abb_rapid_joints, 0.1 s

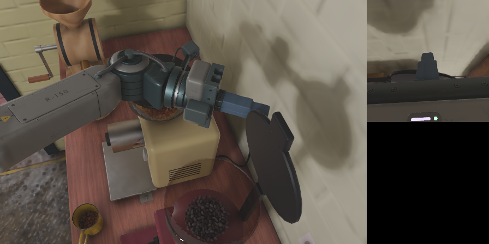R joints 22 32 -1 67 -92 62 10, 620 -450 550, 9 -100 -3, 1 -3 100, 0. Torso joints 585. Camera 313 -438 933, 52 20 -83, 39 -92 2
MoveAbsJ [22.1,32.0,-1.4,67.4,-92.4,61.7,9.7], vmax, fine, tool0;
g_MoveTo 0.0;
Set_torso [585.0];

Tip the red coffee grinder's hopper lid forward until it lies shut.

MoveAbsJ [22.0,25.8,0.3,73.4,-86.9,63.1,7.1], vmax, fine, tool0;
g_MoveTo 0.3;
